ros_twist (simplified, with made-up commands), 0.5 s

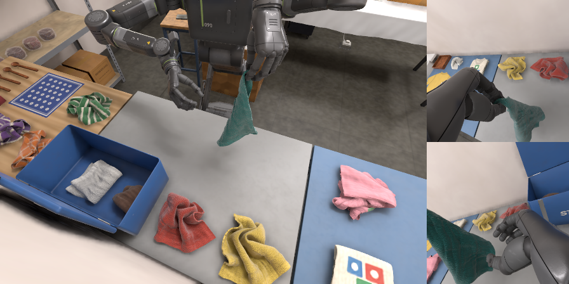R 498 26 1017, 19 89 -41, 98 -21 0, 33, tips 15 23 124, 21 71 125, 4 71 125, -13 71 122, -27 73 110. L 548 194 1190, 4 -17 -98, -86 -50 5, 0, tips 14 -39 125, 20 -51 126, 5 -52 126, -13 -48 121, -27 -49 109. Base. Camera 969 207 1514, -53 -14 -84, -25 97 0

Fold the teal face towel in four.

right_twist: {linear: {x: 0.000, y: 0.000, z: 0.000}, angular: {x: 0.00, y: 0.00, z: 0.00}}
right_gripper: {position: 0.033}
right_thumb: {thumb_x: 0.000, thumb_y: 0.000, thumb_z: 0.000}
right_index: {index_x: 0.000, index_y: 0.000, index_z: 0.000}
right_middle: {middle_x: 0.000, middle_y: 0.000, middle_z: 0.000}
right_ring: {ring_x: 0.000, ring_y: 0.000, ring_z: 0.000}
right_little: {little_x: 0.000, little_y: 0.000, little_z: 0.000}
left_twist: {linear: {x: 0.000, y: 0.000, z: 0.000}, angular: {x: 0.00, y: 0.00, z: 0.00}}
left_gripper: {position: 0.000}
left_thumb: {thumb_x: 0.000, thumb_y: 0.000, thumb_z: 0.000}
left_index: {index_x: 0.000, index_y: 0.000, index_z: 0.000}
left_middle: {middle_x: 0.000, middle_y: 0.000, middle_z: 0.000}
left_ring: {ring_x: 0.000, ring_y: 0.000, ring_z: 0.000}
left_little: {little_x: 0.000, little_y: 0.000, little_z: 0.000}
cmd_vel: {linear: {x: 0.000, y: 0.000}, angular: {z: 0.000}}
